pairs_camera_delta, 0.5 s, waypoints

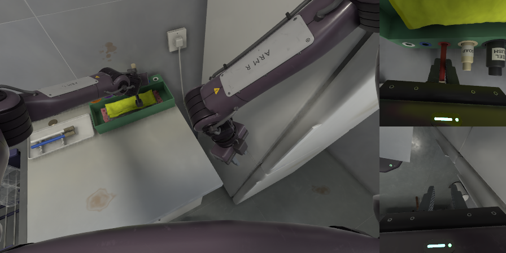R 157 96 575, 47 54 70, 57 -79 23, 32. L -240 -220 821, -16 -35 92, -98 16 -11, 11. Base. Camera 658, 0 -56 -83

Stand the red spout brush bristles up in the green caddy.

R: position x=+0 y=+0 z=+0 | L: position x=+0 y=+1 z=+1 rotation rx=-0.5 ry=-0.4 rz=+0.3 grip=+15 | base forward=+0 left=+0 turn_left=+0.0
